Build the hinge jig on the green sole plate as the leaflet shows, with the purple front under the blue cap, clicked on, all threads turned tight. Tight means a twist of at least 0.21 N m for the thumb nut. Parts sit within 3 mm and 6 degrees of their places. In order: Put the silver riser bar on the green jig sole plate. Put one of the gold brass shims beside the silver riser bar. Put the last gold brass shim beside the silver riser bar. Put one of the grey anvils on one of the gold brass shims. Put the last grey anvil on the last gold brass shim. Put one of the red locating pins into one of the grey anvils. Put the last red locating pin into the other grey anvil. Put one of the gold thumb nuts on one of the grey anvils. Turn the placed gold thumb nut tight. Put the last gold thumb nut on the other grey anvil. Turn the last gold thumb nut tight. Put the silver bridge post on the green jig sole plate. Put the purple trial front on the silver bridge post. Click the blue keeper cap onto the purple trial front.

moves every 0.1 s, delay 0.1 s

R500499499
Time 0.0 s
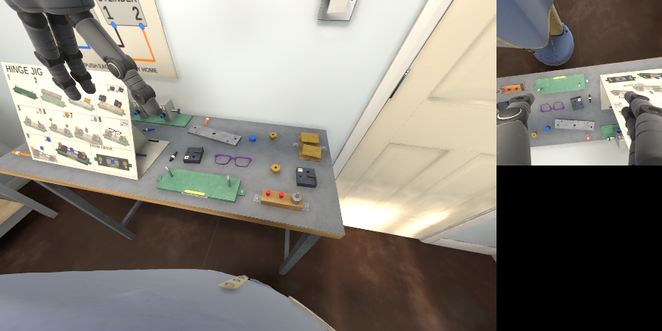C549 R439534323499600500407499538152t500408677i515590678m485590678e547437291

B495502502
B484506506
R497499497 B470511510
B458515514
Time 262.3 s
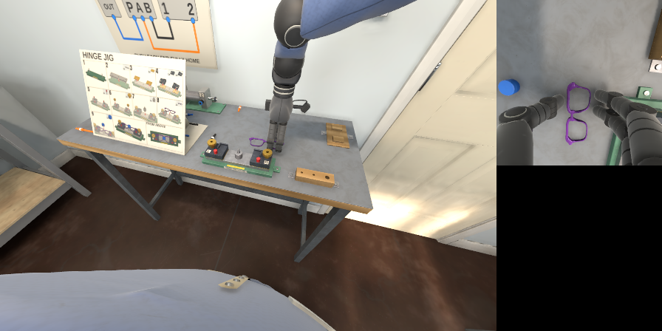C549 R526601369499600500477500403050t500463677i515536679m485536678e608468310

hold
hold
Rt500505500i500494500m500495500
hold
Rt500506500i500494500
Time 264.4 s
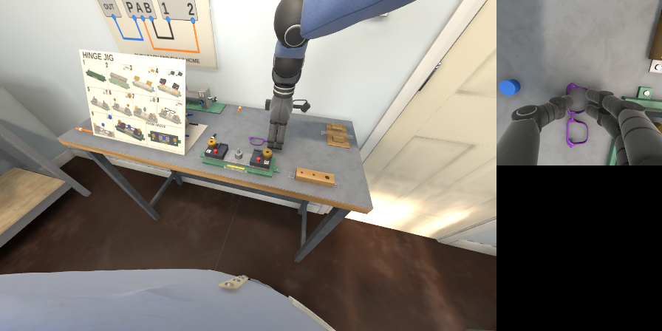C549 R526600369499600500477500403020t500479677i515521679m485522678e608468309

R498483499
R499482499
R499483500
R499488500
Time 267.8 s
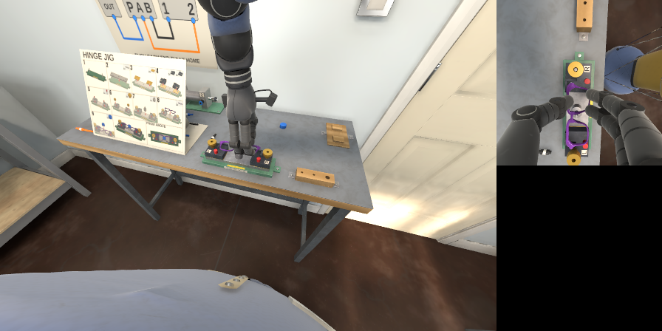C549 R501584344512599496470500405020t500479677i515521679m485522678e584454306

R499504500
R499504500
R499504500
R499504499
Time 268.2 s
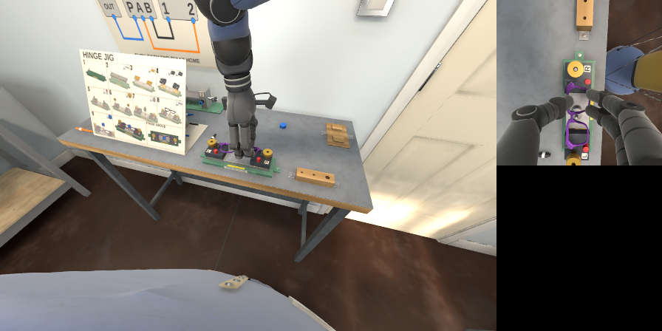C549 R501586344512599496470500405020t500479677i515521679m485522678e583455307

R498504499
R498504499
R499504499
hold
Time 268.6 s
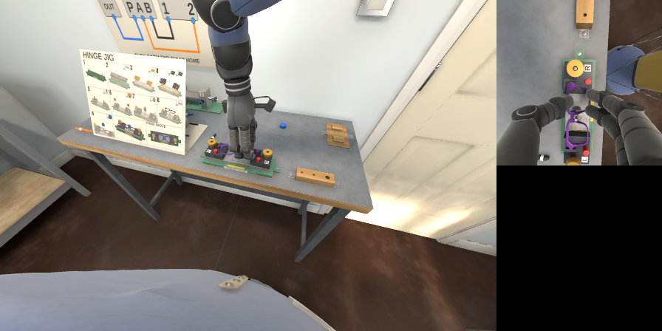C549 R501588344512599496470500405020t500479677i515521679m485522678e583456309

R499500500
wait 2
Rt500505498i500495498
Rt500501499i500499499m500501500
Rt500493499i500507499m500507500
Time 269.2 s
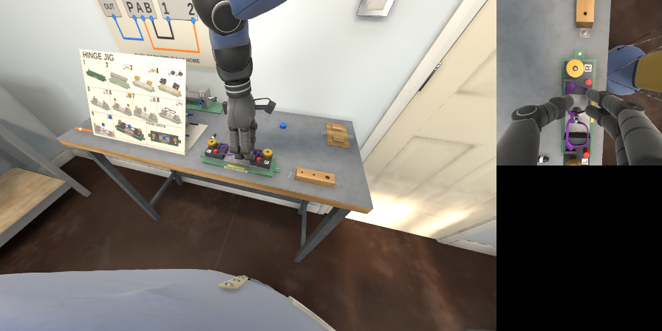C549 R501589344512599496470500405020t500479677i515521679m485522678e583456309

Rt500487500i500512500m500511501
Rt500487501i500512500m500511501
Rt500492500
Rm500503500
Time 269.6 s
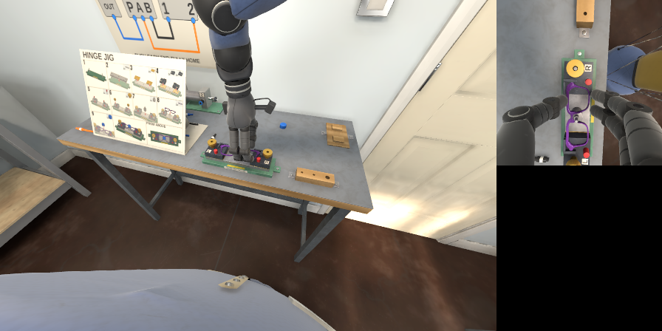C549 R501589344512599496470500405042t500467677i515531678m485532678e583456309

hold
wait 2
R499489500
R501479502e501489488
R508475512
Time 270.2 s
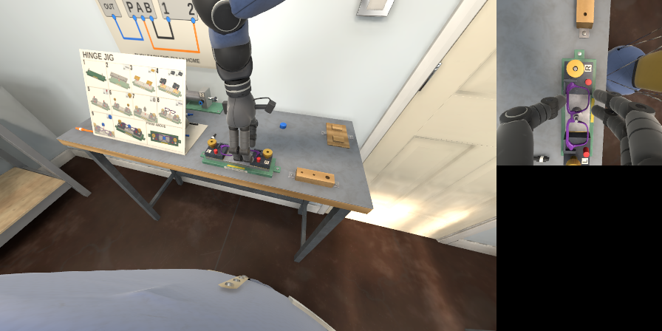C549 R501587344512599496470500405045t500465676i515533678m485533678e583456308

R516478525501500501500
R524486536501500502500
R529495542501500503500e517505500
R530499545501500503500e515507502
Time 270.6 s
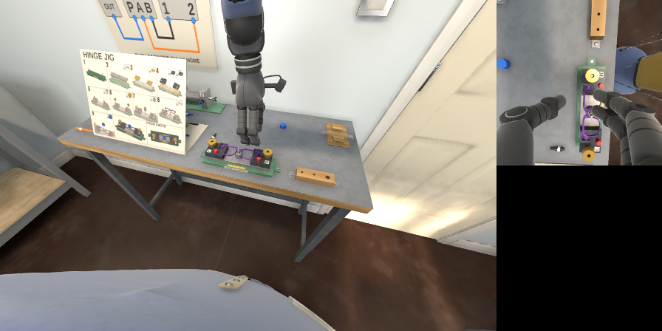C549 R508578354510599497470500405045t500465676i515533678m485533678e588452304

R529499544501500502500e513508503
R529498544502500502500e512509504
R529498544502500502500e511509505
R529499544502500502500e509510507
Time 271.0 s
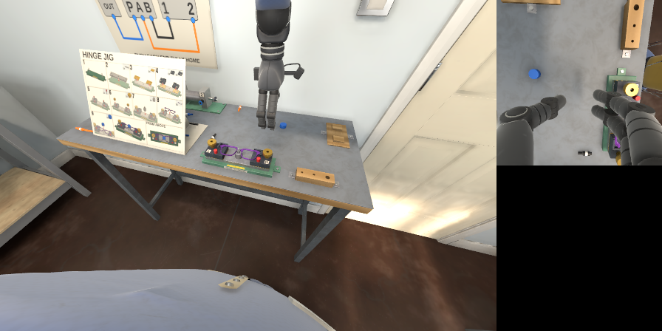C549 R521578373506600497470499405045t500465676i515533678m485533678e594455304

R528500544502500502500e508511508
R526505541502500502500e507513510
R523511535502500502500e506516512
R515519524e506517513
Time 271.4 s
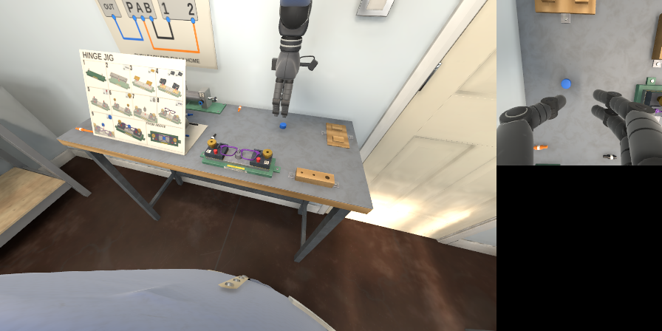C549 R534579392502600499470499405045t500465676i515533678m485533678e597460308

R508524512e506518513
R501524504501500500500e505515511
R499520501
R498511499
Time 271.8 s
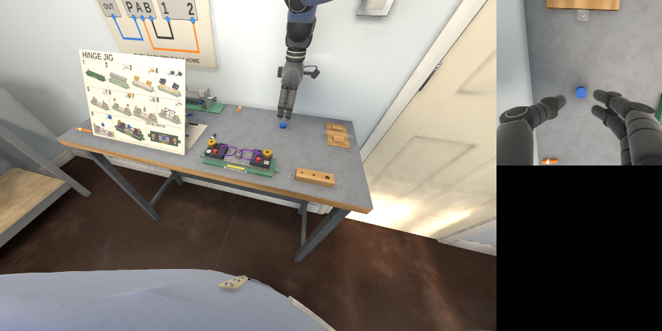C549 R539589399500600500470500405045t500465676i515533678m485533678e599467312

hold
R499498499
hold
hold
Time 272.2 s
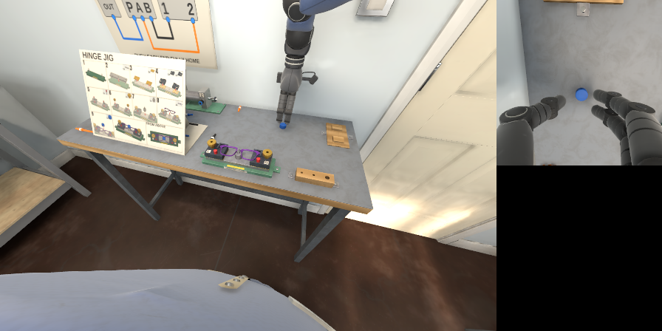C549 R539592399500600500470500405045t500465676i515533678m485533678e600468313

hold
R498505499501499500500t500501500i500498500m500498500
R498512499t500506499i500495499m500495499
R499514499t500502500i500498500m500498500
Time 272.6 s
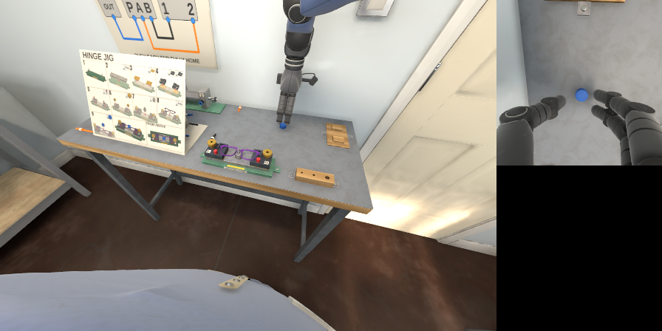C549 R539594399500600501471501404044t500466676i515533678m485533678e600469313

R499512500t500507499i500494499m500494499
R498510499t500498501i500501500m500501500
R498507499
R499506499
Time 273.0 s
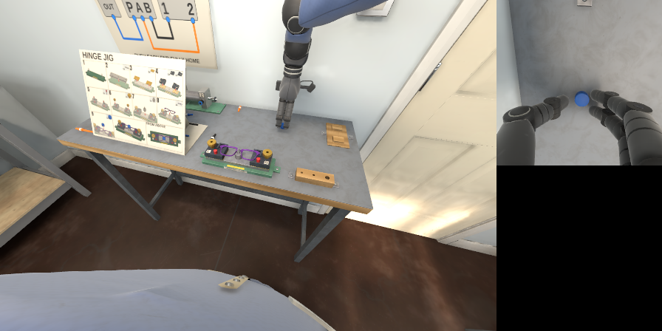C549 R538599399500600501471501404037t500470676i515529678m485529678e601472315

R499506500
hold
R499500499
hold
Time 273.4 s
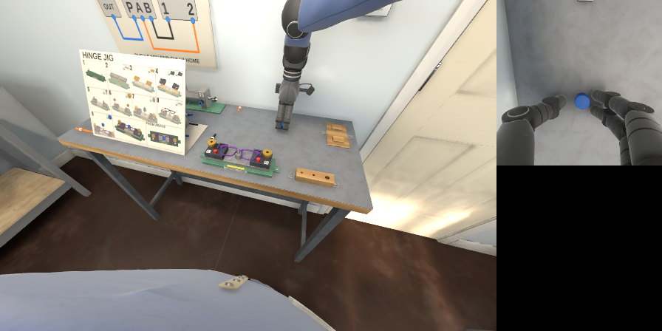C549 R538601399500600501471501404041t500467677i515531678m485531678e602473316

hold
R499500500
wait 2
Rt500505500i500497501m500497501
Ri500496500m500496500
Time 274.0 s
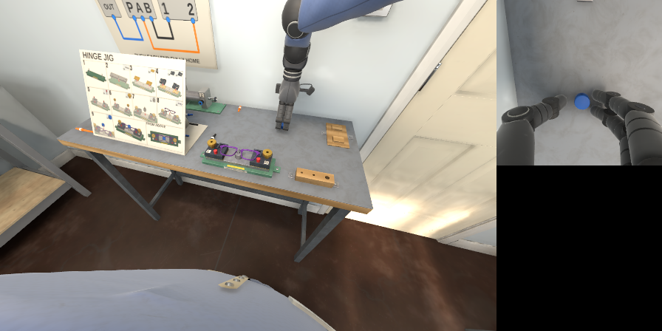C549 R539601399500600501471501404041t500467677i515531678m485531678e602473317

Rt500505500i500495500
R499501500t500505500i500494500m500495500
Rt500505500i500495500m500495500
Rt500505500i500495500m500495500
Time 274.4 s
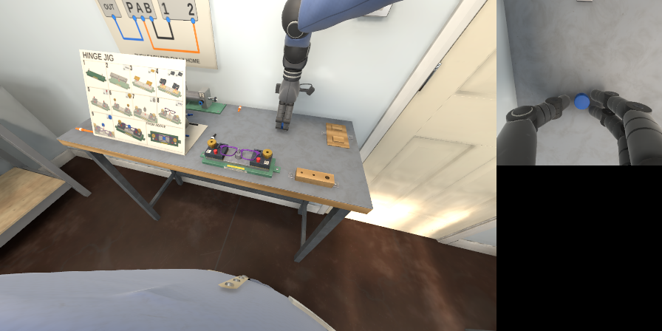C549 R539601399500600501470500404032t500474677i515529678m485527678e602474317

Rt500505500i500494500m500495500
Rt500505500m500495500
Rt500505500i500494500m500495500
Rt500505500i500493499m500495500
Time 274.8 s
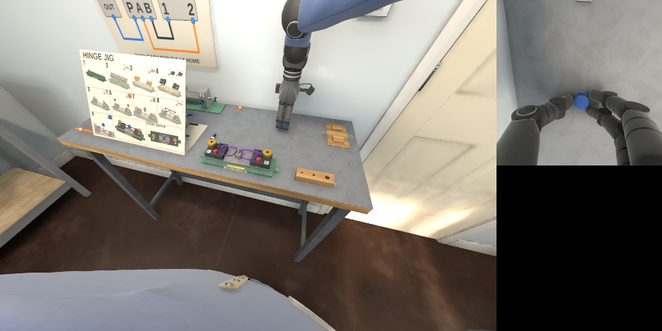C549 R539601399500600500470500404022t500479677i515527679m485522678e601474317

Rt500500499m500500499
Ri500494499m500500499
Rt500503499i500499499m500497499
Rt500507498i500497499m500494499
Rt500509498i500496499
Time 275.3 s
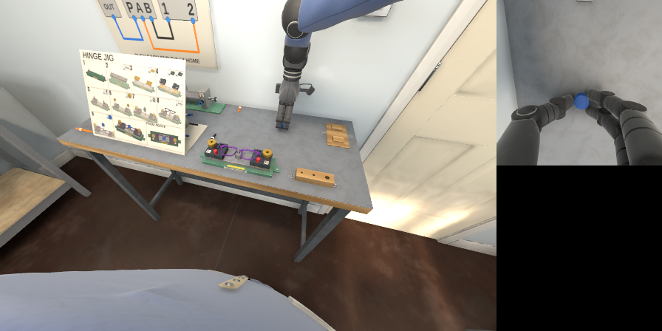C549 R539601399500600501470500404020t500479676i515522678m485522678e602474317

Rm500494499
R499500499
R499496499t500506498
R499492499
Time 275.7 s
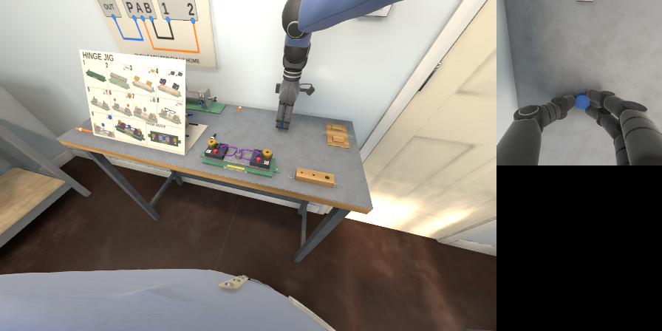C549 R539601399500600501471501404017t500482677i515523678m485521678e602474317

R499486499
R499482499e496491495
R498481500e495491494
R498483500e496493496
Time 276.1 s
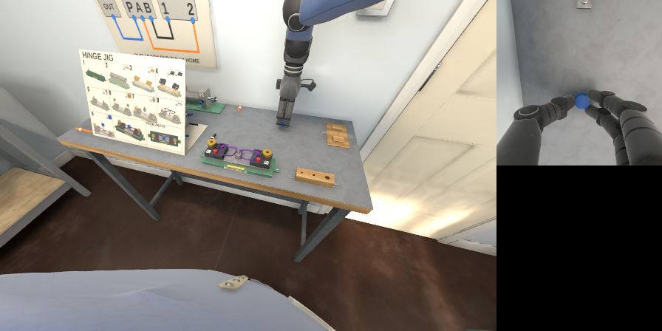C549 R539596399500600501470501404017t500482677i515523678m485521678e601471314

R499490500
hold
hold
R498490499
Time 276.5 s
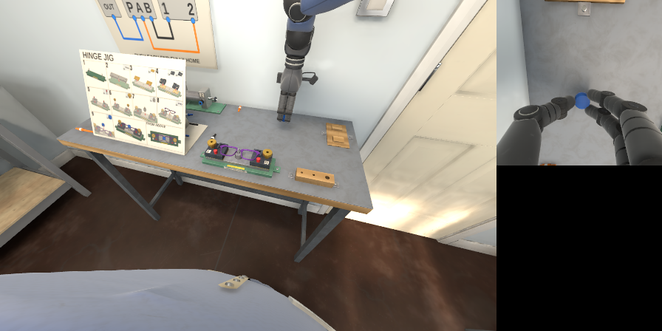C549 R539592399500600501471501404017t500482677i515523678m485521678e600468313

R497479497
R493471492
R486471485
R477480476
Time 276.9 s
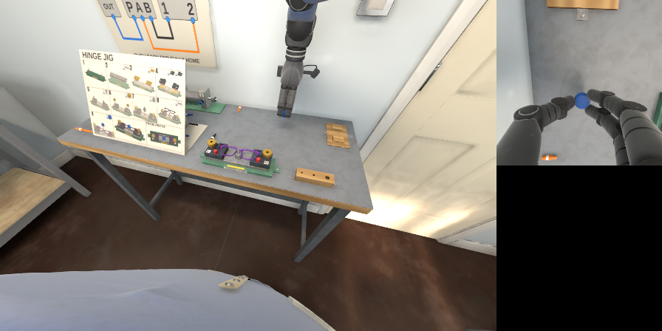C549 R537585398500600501471501404017t500482677i515523678m485521678e600464310

R470490467499499500500e495491493
R466497463e495493495
R465499462
R465500462
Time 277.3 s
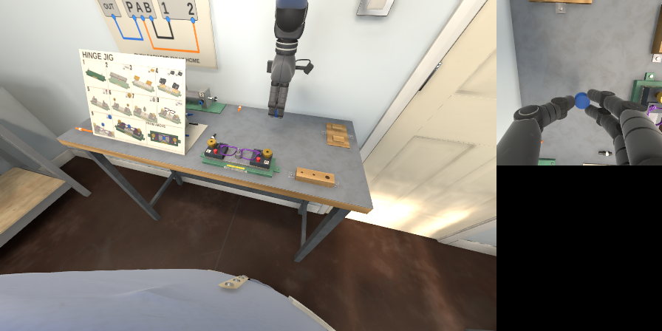C549 R526579385500600501471501404017t500482677i515523678m485521678e598459306

R466500463
R465499462499499500500e491496500
R465499462
R465499462
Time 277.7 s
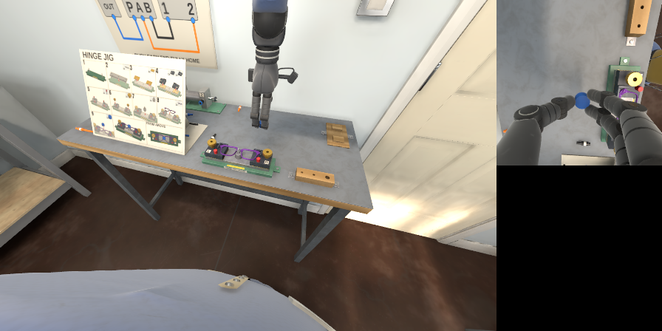C549 R511579369500600501472501404017t500482677i515523678m485521678e595457305

R467500463
R470501467e487498503
R474502472500499500500
R482506482
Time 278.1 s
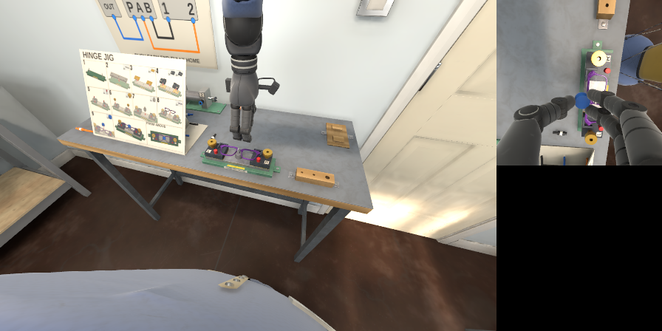C549 R498580354501600501472501404017t500482677i515523678m485521678e590456306

R491511491
R497509497
hold
hold
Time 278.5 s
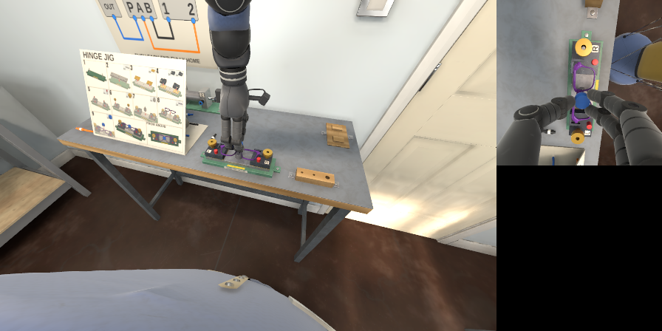C549 R493584349501600501473501404017t500482677i515523678m485521678e587457308

hold
hold
R499499500500500501500
R499500500500500502500
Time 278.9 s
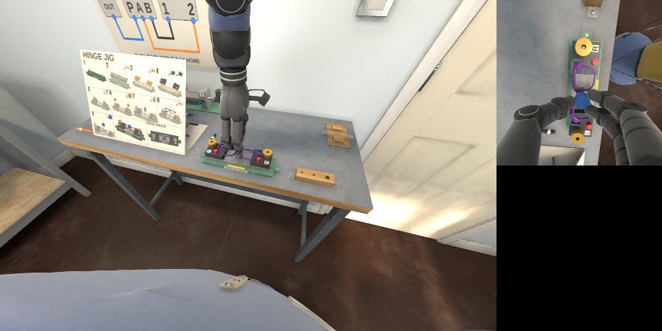C549 R493583349500600501473501404017t500482677i515523678m485521678e588457308

R499500499500500502500
R499500499500500502500
R498500499500500502500
R498500500501500502500
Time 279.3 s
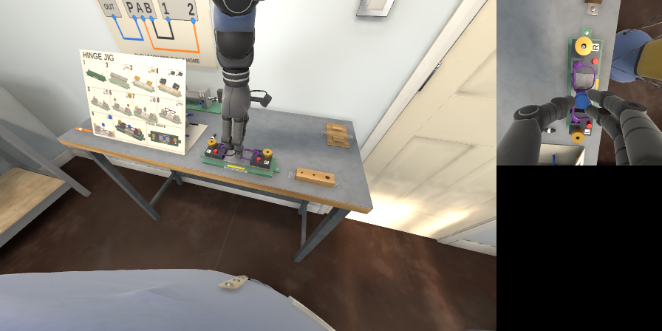C549 R493584349497600501473500404017t500482677i515523678m485521678e591458309

R499500500501500502500
R499501499500500502500
R499503499
R499504499
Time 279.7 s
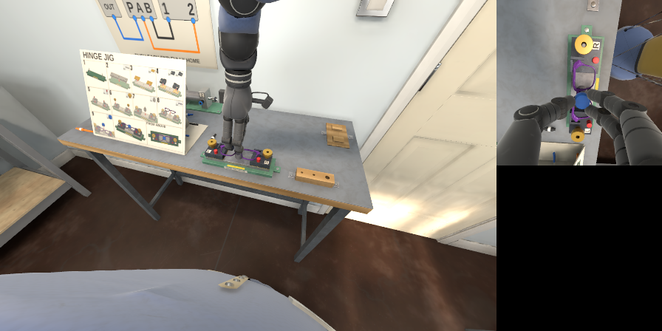C549 R493584349494600501473500404017t500482677i515523678m485521678e594460309

R499505499
R499505499
R499503500
hold
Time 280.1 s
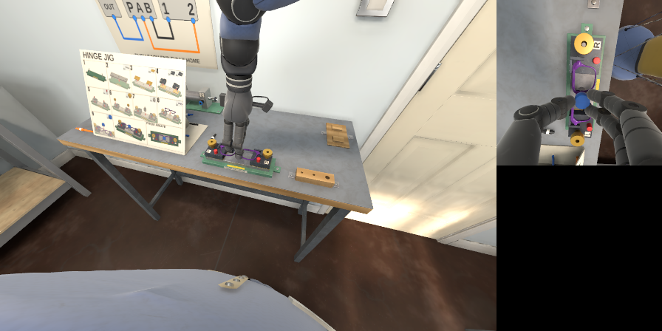C549 R493587349494600501473500404017t500482677i515523678m485521678e594461310

Rt500505498i500495498m500493497
R498499499
hold
hold
